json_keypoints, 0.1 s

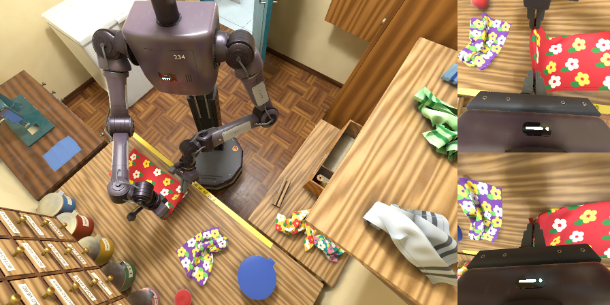R 581 -56 940, 20 13 -97, -52 -83 -22, 3. L 467 6 942, 61 -18 -77, -51 -83 -21, 3. Base. Camera 691 266 1879, -41 -7 -91, -9 99 -4
{"right": {"points": [556.4, -71.4, 1056.6, 587.0, -46.7, 942.7, 575.0, -65.9, 937.6]}, "left": {"points": [393.9, 27.2, 1034.5, 461.1, -3.7, 939.3, 472.9, 15.5, 944.2]}, "base": [0.0, 0.0, 0.000]}

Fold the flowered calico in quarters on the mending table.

{"right": {"points": [545.4, -94.7, 1074.9, 579.3, -64.5, 963.1, 566.5, -84.9, 956.5]}, "left": {"points": [381.4, 5.7, 1052.3, 451.7, -21.2, 958.2, 462.8, -3.3, 963.8]}, "base": [0.0, 0.1, 0.000]}
